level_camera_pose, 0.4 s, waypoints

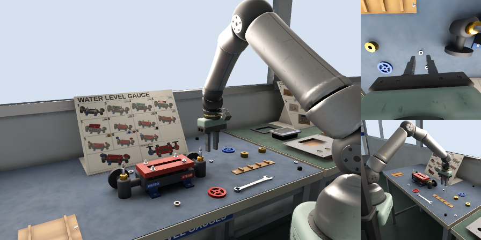R 121 349 961, 1 100 0, -83 0 -56, 28. Camera 1262, 0 24 97, 100 0 0
R530587490501600500417500444028

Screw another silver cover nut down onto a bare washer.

R530600491500600500439500421028
